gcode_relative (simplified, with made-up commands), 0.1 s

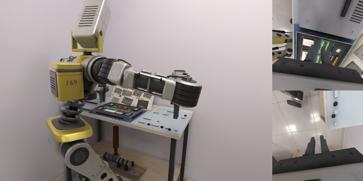R 388 -300 132, 0 0 -100, 88 47 0, 18. L 288 343 78, 0 -1 -100, 92 40 -1, 23. Base. Camera -273 -786 427, 61 76 -20, 78 -62 3

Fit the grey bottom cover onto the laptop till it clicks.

T2 G91 G1 X-3.8 Y26.4 Z0.4
